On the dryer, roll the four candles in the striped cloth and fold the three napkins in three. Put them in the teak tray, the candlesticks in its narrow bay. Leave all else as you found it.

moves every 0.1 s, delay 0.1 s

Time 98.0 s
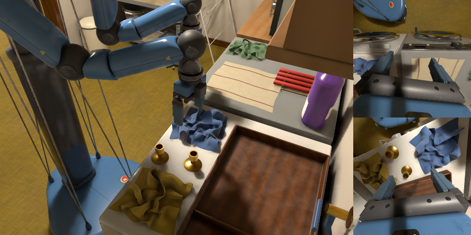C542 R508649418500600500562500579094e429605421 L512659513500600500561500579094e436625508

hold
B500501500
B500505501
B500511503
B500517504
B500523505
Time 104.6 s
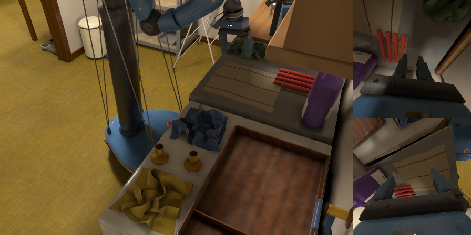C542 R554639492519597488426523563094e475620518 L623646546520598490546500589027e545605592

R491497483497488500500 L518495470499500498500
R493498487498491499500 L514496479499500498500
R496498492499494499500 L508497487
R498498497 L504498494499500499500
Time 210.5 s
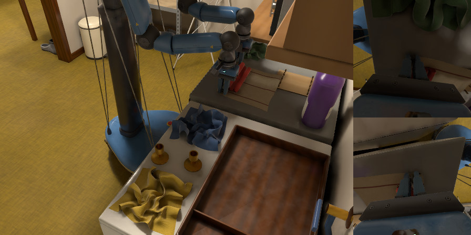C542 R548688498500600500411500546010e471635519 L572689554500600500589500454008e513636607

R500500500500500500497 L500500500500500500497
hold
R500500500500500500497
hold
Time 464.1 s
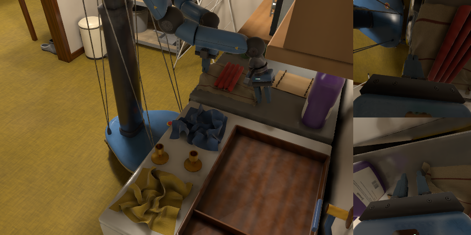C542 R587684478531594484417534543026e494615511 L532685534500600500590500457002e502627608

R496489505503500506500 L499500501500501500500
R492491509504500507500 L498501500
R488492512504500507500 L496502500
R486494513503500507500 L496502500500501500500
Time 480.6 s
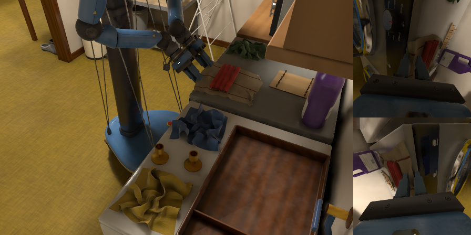C542 R525689521568564464443577530017e417622512 L539689548567565465558424470020e495626645

R500499500500500500496
R500499500500500500497 L500500500500500500495
R500500500500500500497
L500499500500500500497
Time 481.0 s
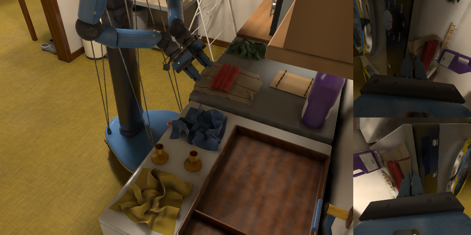C542 R525689521568564464443577530008e417622511 L539689548567565465558424470010e495626645

R500500500500500500497
L500500500500500500497
hold
R499502500
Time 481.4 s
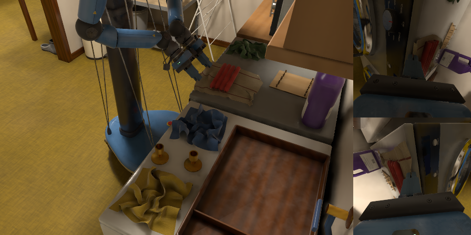C542 R525688521568564464443577529002e417622511 L539689548567565465558424470002e495626645

hold
R499502500500500501504
R499500500501500502500 L500498500501500501504
R499498500502500503500 L500496500501500502500
R500495500502500504500 L500494500502500503500
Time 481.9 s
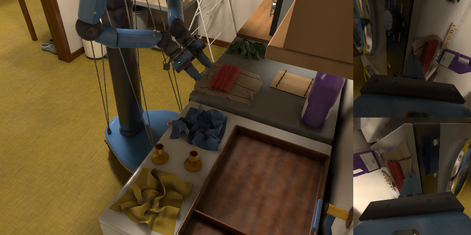C542 R525688521568565465443576530002e417622511 L539688548567565465558424470002e495626645

R501492500503500505500 L500492500503500505500
R501491499503500506500 L501491500503500506500
R501491499503500506500 L501491500503500507500
R502490499503500506500 L501491499503500507500
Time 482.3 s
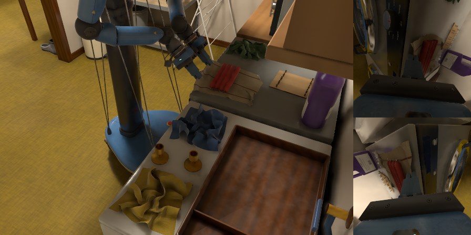C542 R525685521563571467437571533002e416622514 L539685548562571467563430467002e494626645

R502491499503500507500 L502490498504500506500
R503492498503500507500 L504491498504500506500
R505492498504500507500 L505492497503499507500
R507491497504500506500 L506492497503499506500
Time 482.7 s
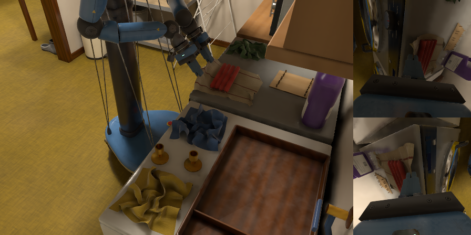C542 R526682520555578471431562536002e417623517 L540681548555578471569438464002e492626642

R507492497503500506500 L507492497503500506500
R507494496503500506500 L507494497504500506500
R507495496503500507500 L507494496504500506500
R507495496503501507500 L507495496503500506500
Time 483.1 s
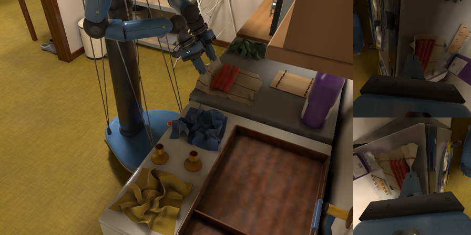C542 R529678519548584475425554539002e422625521 L543678546547585476575447461002e492627637

R508496496503501506500 L508496496503500506500
R509497496503500506500 L509497496503500506500
R509497496503500506500 L509496495503500506500
R508496496503500506500 L508496496503500506500
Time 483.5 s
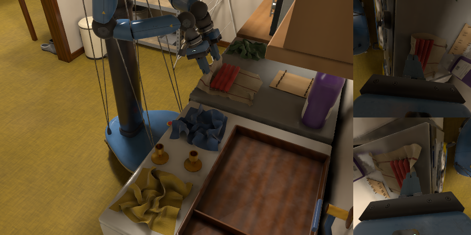C542 R532677517539590479420544541002e430627524 L547676544539590480580456459002e493628630

R507495496503500506500 L507496496503500506500
R506494496503500505500 L507494497503500505500
R506493497503500505500 L506492497503500505500
R505492498502500505500 L505492497502500505500
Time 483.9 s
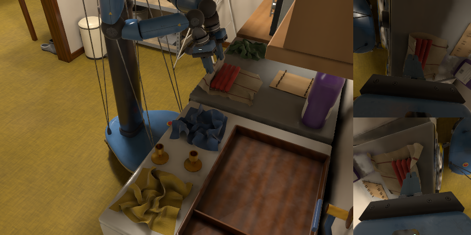C542 R536674515532593484417535543002e438628525 L550674543531594484583465457002e496629623

R505491497502500505500 L505491497502500504500
R505491497502500504500 L505491498503500504500
R505492497502500504500 L505492497502500504500
R506493497502500504500 L506493497502500504500
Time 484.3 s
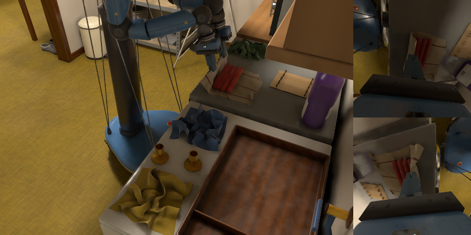C542 R538671514525596487415528544002e445629525 L552670541525596487585472456002e499628617

R506493497502500504500 L506493497502500504500
R506493497502500503500 L506493497502500503500
R506493497501500503500 L506493497502500503500
R506493497501500503500 L506493497501500503500
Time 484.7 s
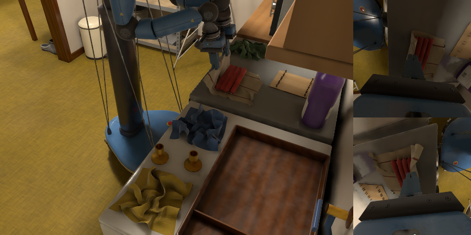C542 R541668513520598490413522545002e451629525 L555668540519598490586478455002e502628612

R505494497501500503500 L505494497501500502500
R504496498501500502500 L504496498501500502500
R503497499501500501500 L503497499
R501498500
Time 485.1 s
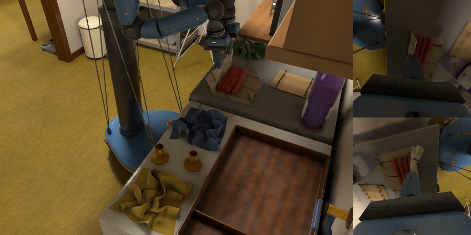C542 R543665512516598491413518545002e457628524 L557665539515598492587482454002e505627608

R500499500
hold
hold
hold
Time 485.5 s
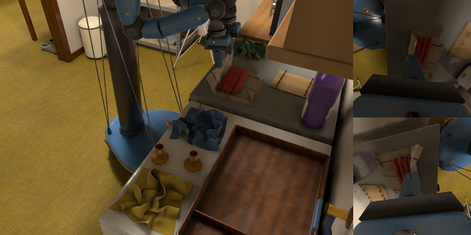C542 R543665511515598492413517545002e458628524 L558665539515599492587483454002e506627608

hold
hold
R499502501 L499502500
R498505501 L498504501
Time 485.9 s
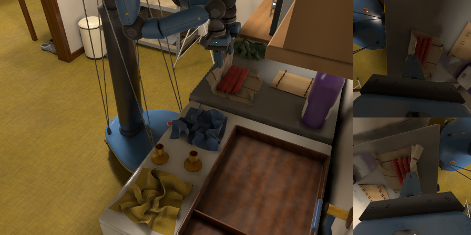C542 R543665511515598492413517545002e458628524 L558665539515598492587483454002e506627608

R497507501 L497507501
R497509502 L497510502
R498511502 L498511502
R498512501 L498511501
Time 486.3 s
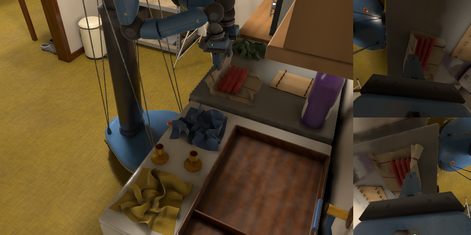C542 R542669512515598492413517545002e456628524 L557669539515598492587483454002e505627609

R499512500501500501500 L499512500501500502500
R500512500502500503500 L500512499502500503500
R502512499502500504500 L502512499502500504500
R503512498502500504500 L503512499502500505500
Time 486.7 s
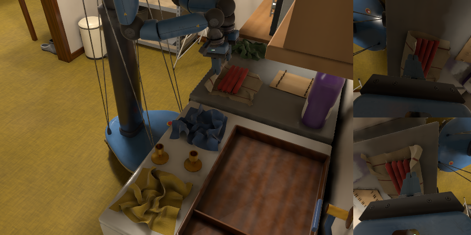C542 R542674512512599494412514546002e456628524 L556674539512599494588486454002e505627609

R504511498502500505500 L504511498502500505500
R505509498503500506500 L504509498503500505500
R506506497504500507500 L506507497504500507500
R508504495504500508500 L508504496504500508500
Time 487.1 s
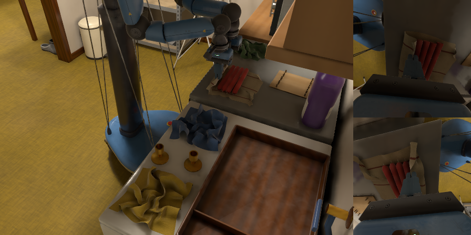C542 R544679511504600498411505546002e461628524 L558679538504600498589495454002e508626605

R510503494504500508500 L511503495504500508500
R511503494504500509500 L512503494504500508500
R511503494505500509500 L512503494505500509500
R512502495505500509500 L510502494505500510500
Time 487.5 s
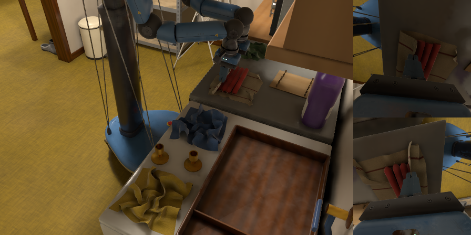C542 R548681509491600504412490546002e473625521 L563680536491600504588510454002e516623597

R511501495505500510500 L510501494505500510500
R510501494505500510500 L510501494505500510500
R510502495505500510500 L511501495506500510500
R510502496505500510500 L510502496505500510500
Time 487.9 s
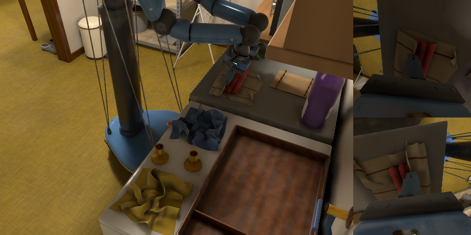C542 R553682506477596512414474544002e487619517 L567681533476596512585527455002e527616587

R508501496505500510500 L508501496505500509500
R506501497504500508500 L506501497504500508500
R504501498503500506500 L504501498503500506500
R502500499502500504500 L502500499502500504500
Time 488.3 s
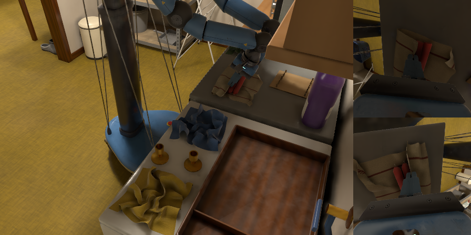C542 R556682505464592518419460542002e501610512 L571682532464592518581540457002e539605577

L500499500501500502500
hold
hold
hold
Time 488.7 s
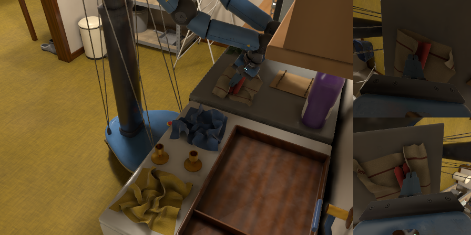C542 R557682504461590520420457541002e505607511 L571682532461590520580544458002e543600573

L500500500
hold
R500500499500500500534 L500500500500500500534
L500499500
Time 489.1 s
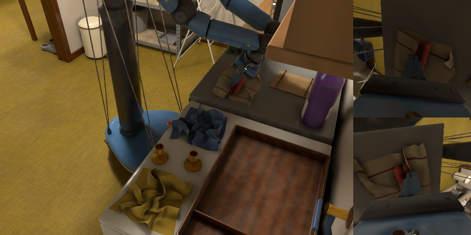C542 R557682504461590520420457541002e505607511 L571682532461590520580544458002e543600573

R500498500
R501498500 L501498499
R501499500
R501499500 L501499500
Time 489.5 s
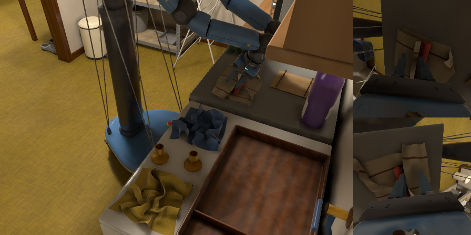C542 R557682504462590520420457541036e505607511 L571681531461590520580544458036e543599573

L501499500
hold
R500499499
hold
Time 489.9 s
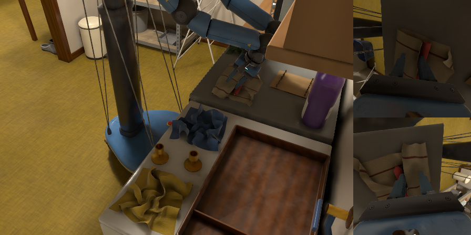C542 R558682504461590520420457541036e506606511 L572681531461590520580544458036e543599573

R500500500
hold
hold
R502500499499500498500 L501500498499500498500
R504500498498500495500 L503500497498500495500
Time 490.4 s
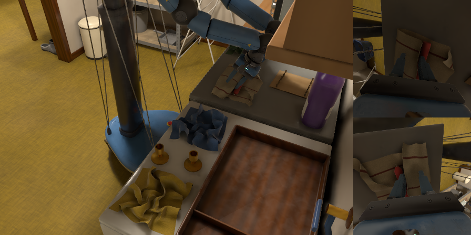C542 R558682504462590520420457542036e506606511 L572681531461590520580544458036e543599573

R505500498496500492500 L505500496496500492500
R506499497495500490500 L506499494494500489500
R509499495494500488500 L508500494494500488500
R511500494493500487500 L510500494494500488500
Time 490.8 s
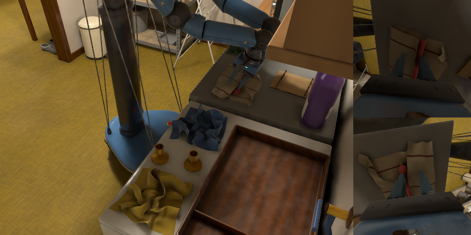C542 R561681502474596514415470544036e500611513 L574681529474596514585530456036e538606577

R512501494493500487500 L512501493493500488500
R513502494494500488500 L513501493493500488500
R513501494495500490500 L513501493495500490500
R513500494496500492500 L512501494496500492500
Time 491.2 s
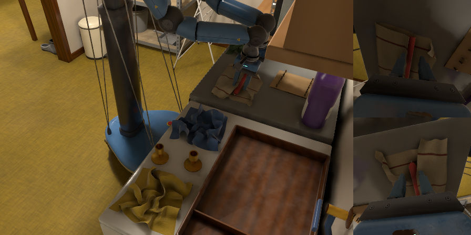C542 R566682500492600504412491546036e493616515 L580682526491600504588510454036e532611582

R512501493497500494500 L512501494497500494500
R512501493498500496500 L513501494498500495500
R513502493 L513501493
R513503494 L512502493
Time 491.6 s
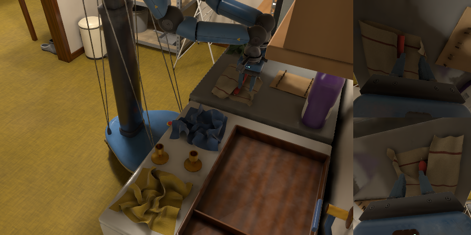C542 R571682497500600500411500546036e493616515 L585682523500600500589501454036e532612582

R511502495 L511503494
R509502495 L510503495
R507502496 L507502497
R504501498 L504501499
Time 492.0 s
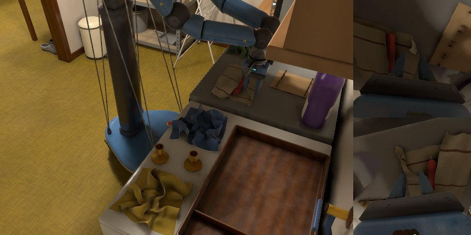C542 R576684494500600500411499546036e499612513 L590684520499600500589501454036e537607578

hold
hold
hold
hold
R500502500500500500497 L500502499500500500497
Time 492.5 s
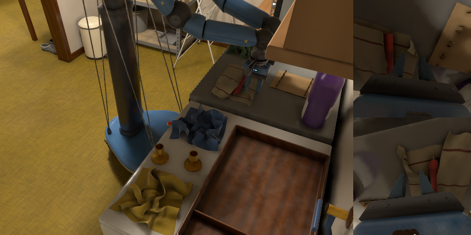C542 R577684494500600500411500546036e501611512 L591684520500600500589500454036e538605577

R500505500 L500504499
R501507500 L501507499
R501509499 L501509498
R501509499 L501509498
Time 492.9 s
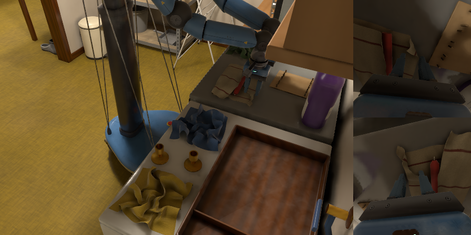C542 R577686494500600500411499546036e501610512 L591686520499600500589501454036e539604576

R500508500 L501508499
R500506500 L501506499
R500504500 L501504499
R500502500
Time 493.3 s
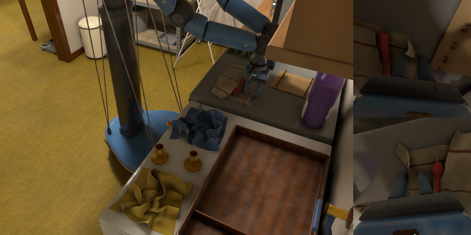C542 R577690494500600500411499546033e503609512 L591689519499600500589501454033e541601574

hold
R500502500
hold
hold
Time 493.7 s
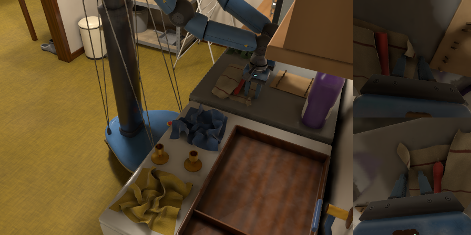C542 R577690494500600500411500546033e503608512 L591690519500600500589500454033e541600573

R499502500500500500497 L499501501500500500497
hold
R498502501 L498501501
L498501501500500501508
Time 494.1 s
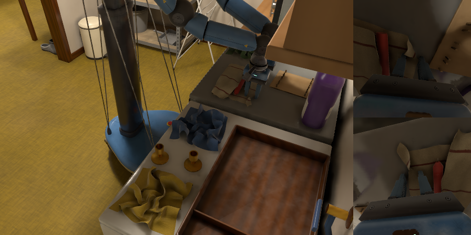C542 R577690494500600500411500546033e503609512 L591690519500600500589500454033e541601574

R497502501 L498501501
R497502501500500500497 L498501501500500500497
L498501501
R498502501500500500497
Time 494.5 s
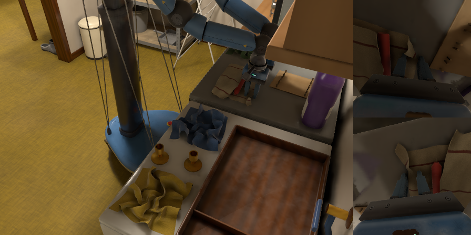C542 R577690494500600500411500546027e502609512 L590690520500600500589500454031e540602575

R498502501 L499501501
R498502501500500500497 L498501501
R497502501 L498501501500500500497
R497502501500500500497 L498501501
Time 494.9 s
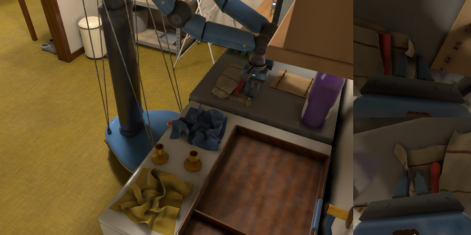C542 R576690494500600500411500546021e501610512 L590690520500600500589500454024e539603575

L498501501500500500497
R498502501500500500497 L498501501
R497502501 L498501501500500501497
R497502501500500500497
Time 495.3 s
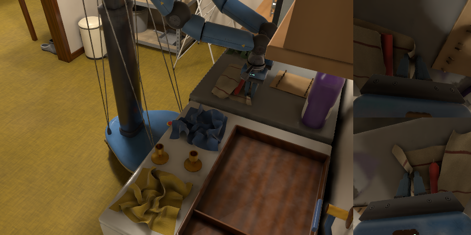C542 R575690495500600500411500546015e500611513 L589690520500600500589500454018e538605576

L499501501500500500497
R498502501500500500497 L498501501
R497502502 L498501501501500500497
R497502502500500501497
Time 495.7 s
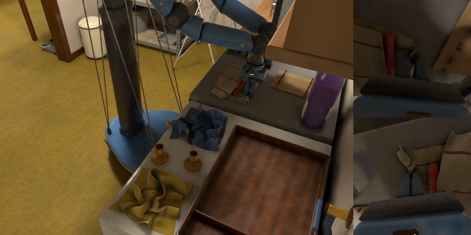C542 R575690495501600500411501546008e499612513 L589690521500600500589500454016e537606577

L498501501500500500497
R498502501
L499501501500500500497
hold
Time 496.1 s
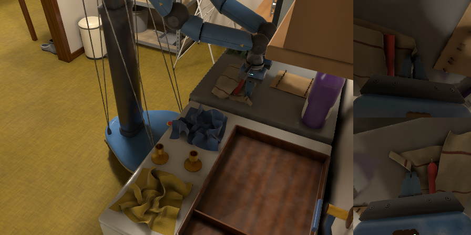C542 R574690495500600500411500546002e499612513 L588690521500600500589500454009e537606577

hold
hold
R499500500500500500497 L499500500500500501497
R499498500 L499498500
R500497500 L499498501500500500497
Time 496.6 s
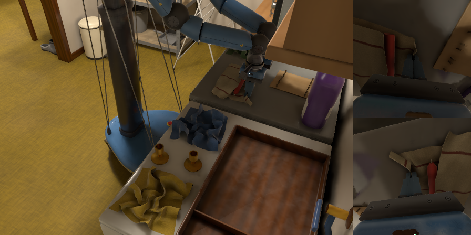C542 R574690496500600500411500546002e498612513 L588689521500600500589500454005e537606577

R500496500500500500504 L499497501
hold
hold
hold
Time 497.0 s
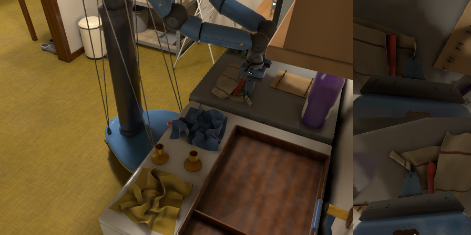C542 R574688495500600500411500546002e498613513 L588688521500600500589500454002e536608578

L500500500500500500504
hold
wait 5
R500497500 L499498500
R499495501499500499500 L499496500500500499500
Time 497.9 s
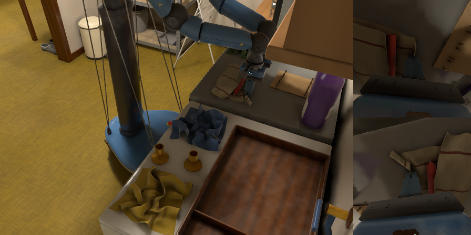C542 R574688495500600500411500546002e498613513 L588688521500600500589500454002e536608578

R498494501499500498500 L498494501499500498500
R498492501499500497500 L497492502499500498500
R497490502499500497500 L496491502498500497500
R496490503498500497500 L496490502498500497500
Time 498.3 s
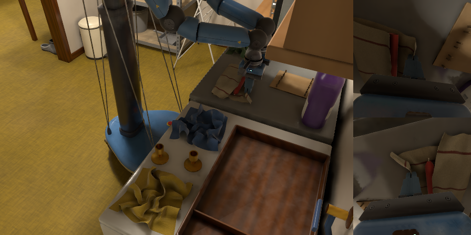C542 R573685496503600498411504546002e495615514 L587685522503600498589497454002e533610581

R495491503498500497500 L495491503499500497500
R494491503498500497500 L495491503499500497500
R493492503499500497500 L494492503498500497500
R493493503499500497500 L493493503498500497500
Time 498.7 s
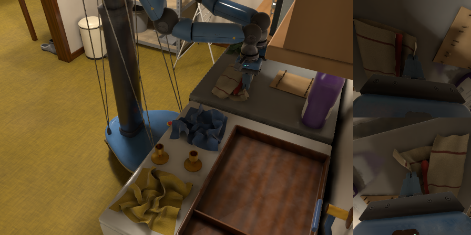C542 R571681497508600496412509546002e489618516 L585681523507600496589492454002e528615585

R492495504498500497500 L492494504499500497500
R492495504 L492495504499500497500
R491495504499500498500 L491496505499500497500
R491496505499500497500 L491496505499500498500
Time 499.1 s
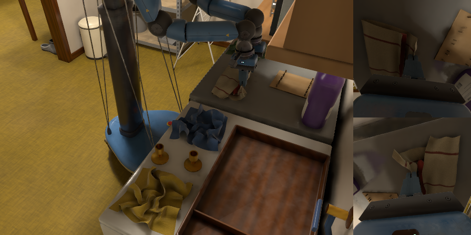C542 R568678499512599494412513546002e483621518 L581678525512599494588486454002e524618589

R491498505499500497500 L491497505499500498500
R491499505 L490499505
R491501505 L490501505
R491502505500500501500 L491503504500500501500
